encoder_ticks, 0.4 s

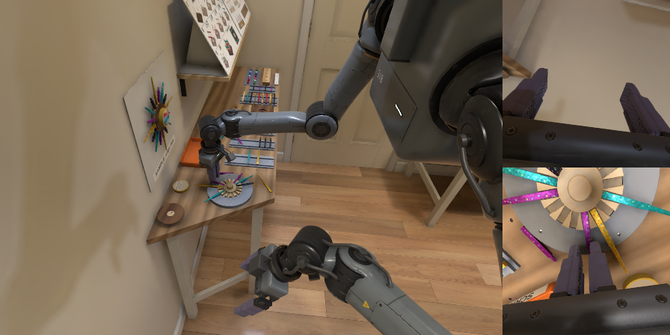R joints 14 2 4 72 -27 -86 43, 497 -258 43, -2 1 -100, 35 94 0, 13. L joints -18 46 -44 130 31 -63 31, 330 210 156, 56 0 -83, 0 100 0, 94. Torso joints 670. Base. Camera 305 520 794, 5 -74 -67, -100 -9 3
2203,2076,2099,2864,1740,1068,2533,13,1848,2569,1543,3524,2400,1334,2402,94,670,0,0,2048

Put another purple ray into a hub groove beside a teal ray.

2312,2090,2179,2714,1633,960,2360,13,1847,2569,1543,3524,2400,1334,2402,94,670,0,0,2048
